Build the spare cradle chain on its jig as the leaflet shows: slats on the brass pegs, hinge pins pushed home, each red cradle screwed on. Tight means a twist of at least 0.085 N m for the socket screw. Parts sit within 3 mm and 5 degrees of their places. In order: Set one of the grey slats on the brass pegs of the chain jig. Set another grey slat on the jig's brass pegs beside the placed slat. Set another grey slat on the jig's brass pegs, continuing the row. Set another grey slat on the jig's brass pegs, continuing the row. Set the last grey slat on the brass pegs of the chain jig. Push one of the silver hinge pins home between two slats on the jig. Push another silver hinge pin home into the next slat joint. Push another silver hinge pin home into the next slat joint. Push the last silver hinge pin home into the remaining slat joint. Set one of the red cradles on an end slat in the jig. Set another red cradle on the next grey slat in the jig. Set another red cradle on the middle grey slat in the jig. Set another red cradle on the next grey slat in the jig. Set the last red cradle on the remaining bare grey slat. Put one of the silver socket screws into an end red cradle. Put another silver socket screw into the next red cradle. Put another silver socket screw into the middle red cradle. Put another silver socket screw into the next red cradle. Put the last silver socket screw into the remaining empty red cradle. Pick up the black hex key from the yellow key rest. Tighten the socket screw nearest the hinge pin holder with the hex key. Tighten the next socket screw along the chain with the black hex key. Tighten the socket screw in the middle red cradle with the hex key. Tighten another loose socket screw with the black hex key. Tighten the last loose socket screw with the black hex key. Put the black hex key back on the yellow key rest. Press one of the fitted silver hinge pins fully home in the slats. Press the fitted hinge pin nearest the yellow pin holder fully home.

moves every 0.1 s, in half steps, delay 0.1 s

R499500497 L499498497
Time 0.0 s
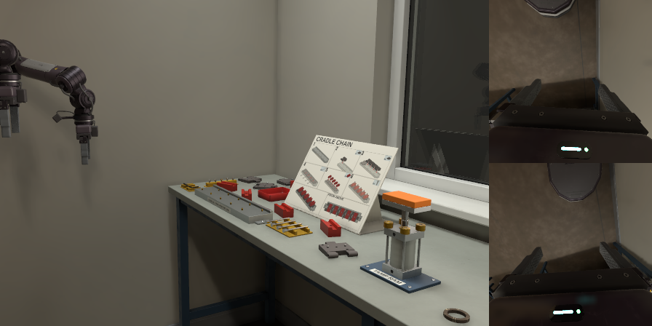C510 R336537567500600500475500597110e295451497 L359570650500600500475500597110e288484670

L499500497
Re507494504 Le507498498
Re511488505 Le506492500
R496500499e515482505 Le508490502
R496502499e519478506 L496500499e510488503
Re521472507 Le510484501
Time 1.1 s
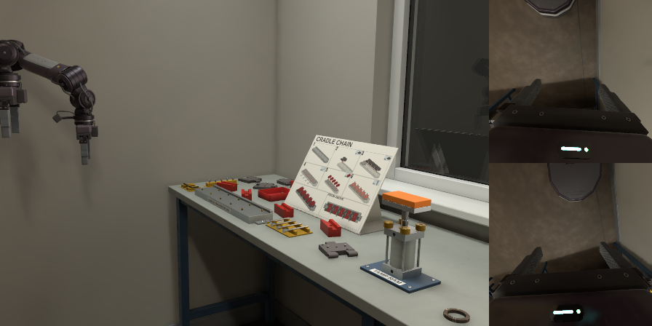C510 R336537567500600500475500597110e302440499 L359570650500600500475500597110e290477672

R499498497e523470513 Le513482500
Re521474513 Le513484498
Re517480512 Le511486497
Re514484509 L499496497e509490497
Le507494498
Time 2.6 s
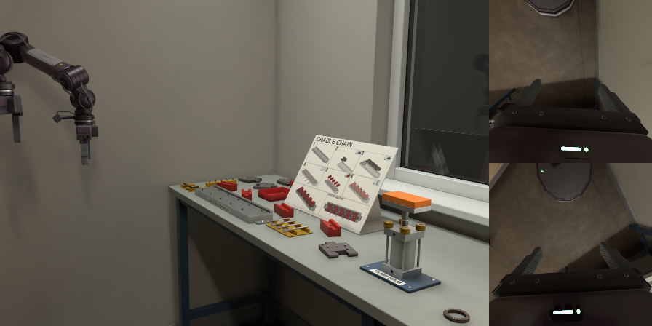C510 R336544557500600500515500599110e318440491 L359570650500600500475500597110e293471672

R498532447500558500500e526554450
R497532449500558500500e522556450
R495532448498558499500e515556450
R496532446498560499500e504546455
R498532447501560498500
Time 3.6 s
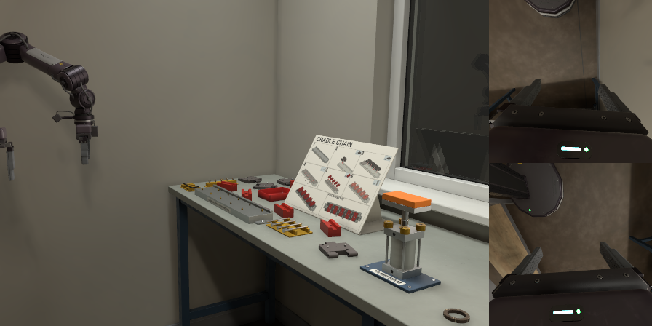C510 R335563528500600500596500527110e321466462 L359570650500600500475500597110e293471672

R495532448500560500500e474556454
R495532448500560500500
R497532449498558499500
R497532449498558499500e465562466
R497532449500558500500e454568465
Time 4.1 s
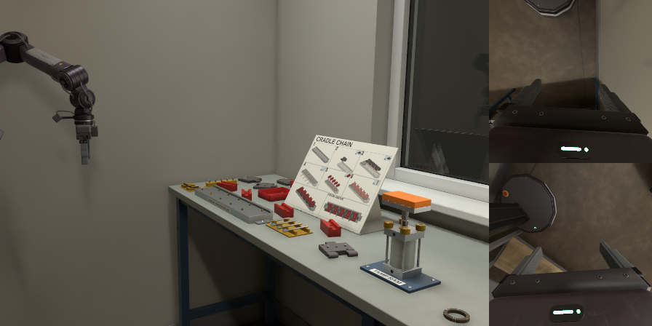C510 R335572514500600500595500470110e312482449 L359570650500600500475500597110e293471672

R497532449500558500500e451556468
R497532449499558497500e451544476
R497532449498558499500
R497530451500558500500
R497530451500556500500e457516489 Le506502495
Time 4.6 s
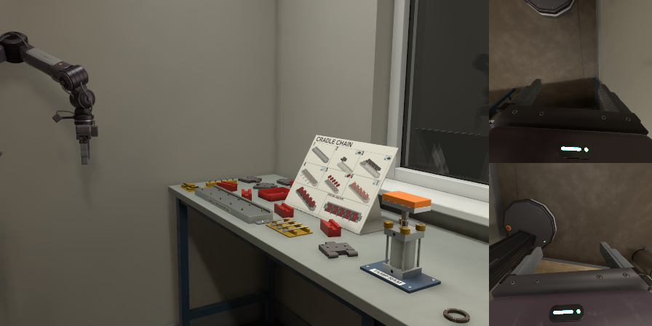C510 R335582499499600500564500423110e297497440 L359570650500600500475500597110e293471672

R497528455498552499500e468502490
R496522465498542499500e481496494
R498512480501524498500
R498504493500510500500
hold
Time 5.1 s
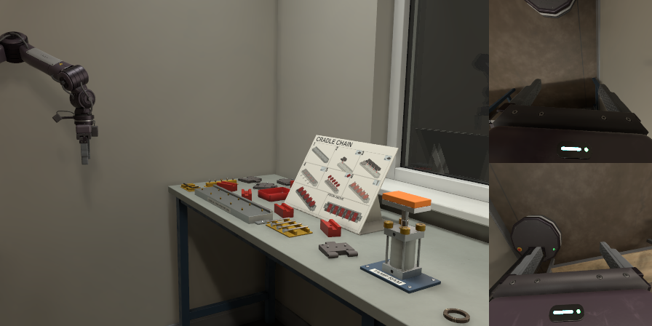C510 R334588490500600500532500405110e287500438 L359570650500600500475500597110e293471672

R497498501
hold
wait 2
R496498501
R495496503
hold
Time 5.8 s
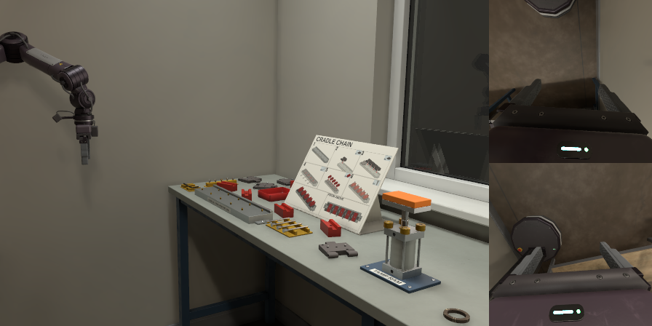C510 R334588490499600500532500405110e287500438 L359570650500600500475500597110e293471672

hold
hold
B501500500
B504501499
B508503498
B512505496
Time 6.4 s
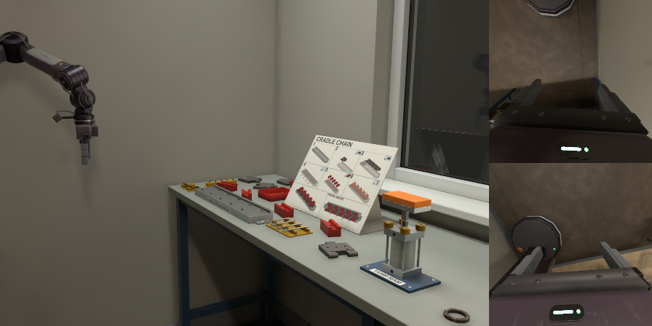C510 R334587490499600500532500405110e288500438 L359570650500600500475500597110e294471672

B516506495
B520507494
B524509493
B528510492
B531511491
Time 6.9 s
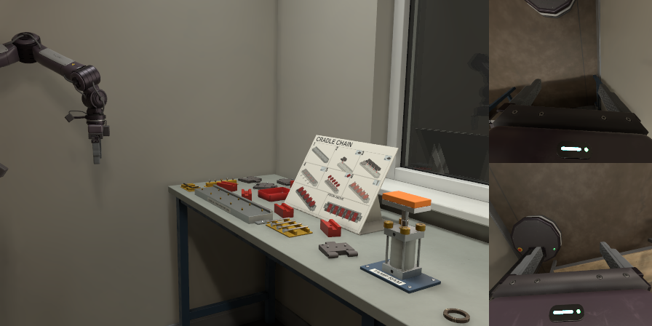C510 R342587494499600500530500405110e294500443 L369570653500600500477500597110e304471677

B534512491
B537514490
B540515488
B543515487
B546516487
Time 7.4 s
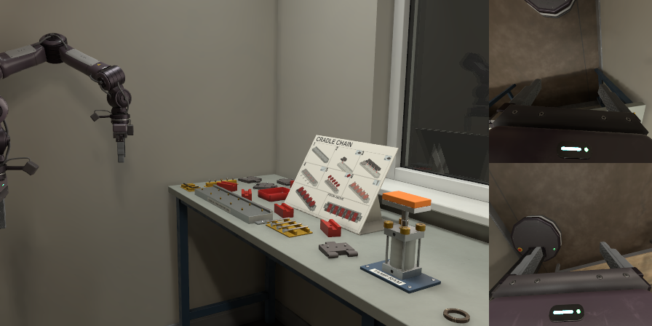C510 R354587501499600500527500404110e306500453 L388570659500600500480500598110e326471686

B548517487
B549517486
B551518485
B552519485
B553519485
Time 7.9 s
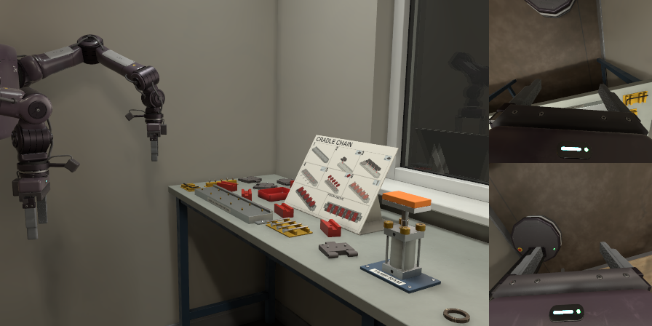C510 R377587512499600500521500402110e324500465 L419570668500600500486500599110e357471697

B554519485
B554519484
B554519484
B554519484
B554519485
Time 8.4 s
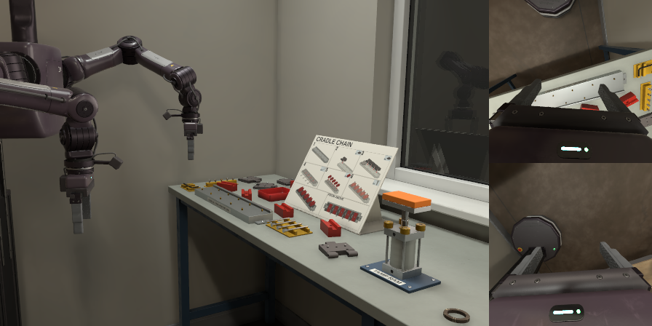C510 R400587521499600500515500401110e345500478 L452570674500600500492500600110e391471707

B552519485
B551518485
B550517486
B548517487
B545516487
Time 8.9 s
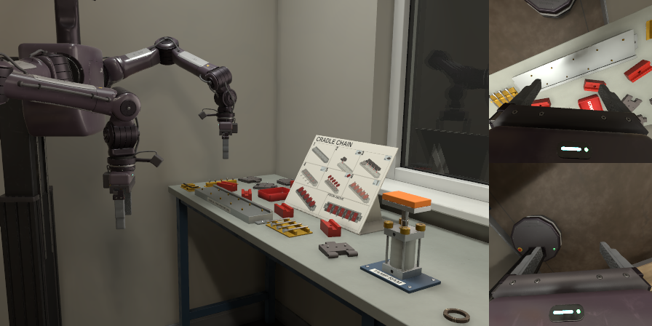C510 R423587529499600500509500400110e365500489 L484570679500600500498500600110e425471716

B543516487
B541515488
B538514489
B534512490
B531511491
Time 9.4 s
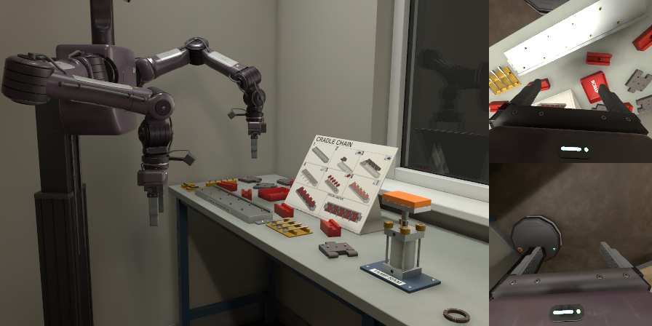C510 R442587534499600500505500400110e382500497 L510570681500600500503500600110e453471721

B528510492
B524509493
B520507494
B517506495
B513505497
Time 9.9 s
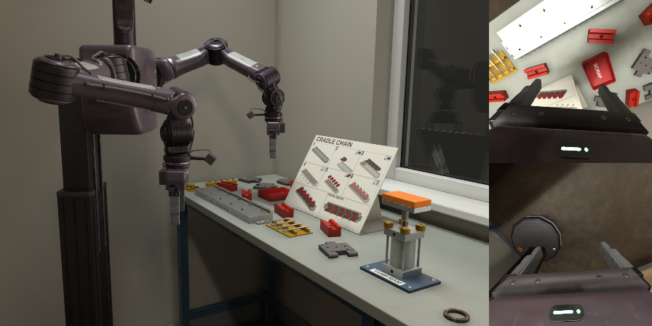C510 R454587537499600500502500400110e393500502 L526570682500600500506500600110e470471723

B508503498
B504501499
hold
hold
hold
